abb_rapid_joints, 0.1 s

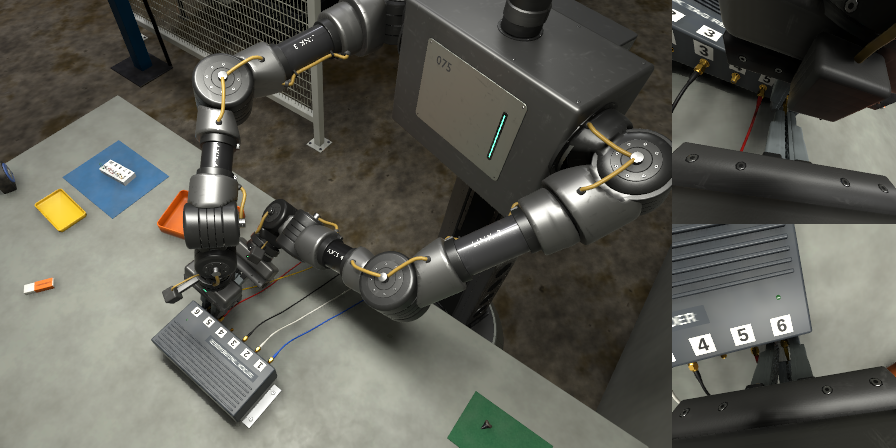R joints 88 5 -115 68 -65 -6 -42, 634 -116 895, 22 -10 -97, 28 -95 16, 15. L joints 58 -14 -100 64 -11 -85 -49, 605 -124 898, 87 12 -48, 27 -93 26, 1. Torso joints 806. Base. Camera 668 384 1786, -34 -48 -81, -82 58 0
T_ROB_R: MoveAbsJ [88.2,4.9,-115.4,67.6,-65.2,-6.2,-42.5], vmax, fine, tool0;
T_ROB_R: g_MoveTo 14.6;
T_ROB_L: MoveAbsJ [58.5,-13.8,-99.6,64.5,-10.7,-85.0,-49.1], vmax, fine, tool0;
T_ROB_L: g_MoveTo 1.5;
Set_torso [805.8];
Set_base [0.0,0.0,0.0];

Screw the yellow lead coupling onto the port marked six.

T_ROB_R: MoveAbsJ [88.3,-0.5,-118.5,65.2,-70.1,-9.7,-39.9], vmax, fine, tool0;
T_ROB_R: g_MoveTo 0.0;
T_ROB_L: MoveAbsJ [58.4,-13.9,-99.6,64.1,-10.7,-84.8,-49.2], vmax, fine, tool0;
T_ROB_L: g_MoveTo 0.3;
